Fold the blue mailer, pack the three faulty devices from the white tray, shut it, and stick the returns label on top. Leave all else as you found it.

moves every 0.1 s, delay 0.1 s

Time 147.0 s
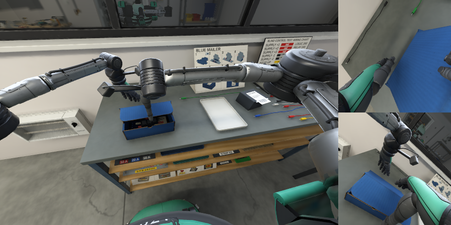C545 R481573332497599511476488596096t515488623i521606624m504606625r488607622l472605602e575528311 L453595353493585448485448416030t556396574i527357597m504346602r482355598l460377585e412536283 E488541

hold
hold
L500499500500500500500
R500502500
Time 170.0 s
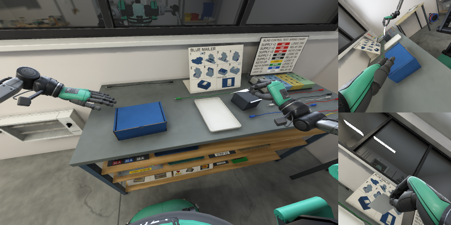C545 R596573363470551581482414547000t515541624i521551625m504552625r488546621l472549610e628531241 L415592343514599504404514475030t556396575i527357597m504346602r482355598l460377585e385547256 E488541

R443500492
R444500492500501500500
R444500493
R444501493500501500500
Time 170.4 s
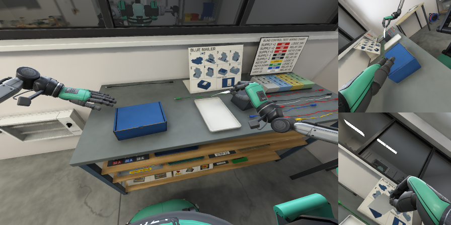C545 R573573360472550582484414548000t515541624i521551625m504552625r488546621l472549610e628532244 L415592343514599504404514475030t556396575i527357597m504346602r482355598l460377585e385547256 E488541

R444501493
R445501493500501500500
R445500493
R444500493500501500500
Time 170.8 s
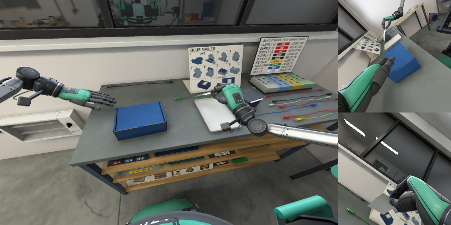C545 R549573357473551582485414548000t515541624i521551625m504552625r488546621l472549610e626535257 L415592343514599504404514475030t556396575i527357597m504346602r482355598l460377585e385547256 E488541

R444500493e478509551
R444500492501501500500e472508554
R445499493501501499500e466508553
R445501492500502500500e460512551
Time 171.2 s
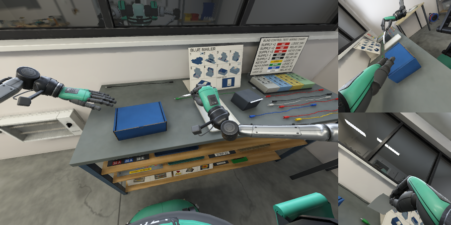C545 R526573354474550582485414548000t515541624i521551625m504552625r488546621l472549610e618539277 L415592343514599504404514475030t556396575i527357597m504346602r482355598l460377585e385547256 E488541

R444500493e455512548
R444501492500501500500e451513543
R444499492e448514536
R444500492500501500500e446515530
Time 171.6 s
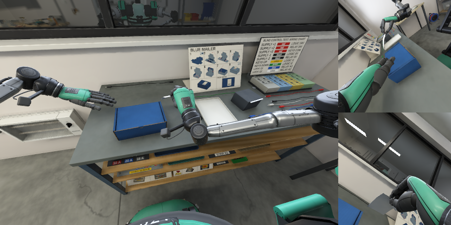C545 R503574351476550583486414548000t515541624i521551625m504552625r488546621l472549610e600543297 L415592343514599504404514475030t556396575i527357597m504346602r482355598l460377585e385547255 E488541

R444500492500501500500e443514525
R445500492500501500500e446519517
R451500493e455527507
R461500494500501500500e465529499
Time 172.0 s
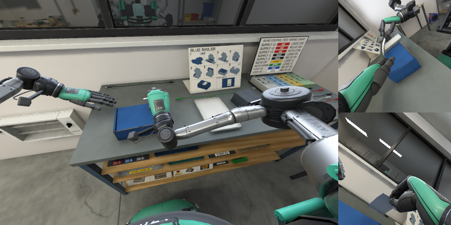C545 R480574347478550583487414549000t515541624i521551625m504552625r488546621l472549610e577550308 L415592343514599504404514475030t556396575i527357597m504346602r482355598l460377585e385547256 E488541

R478500496e481519498
Re494507499
hold
hold
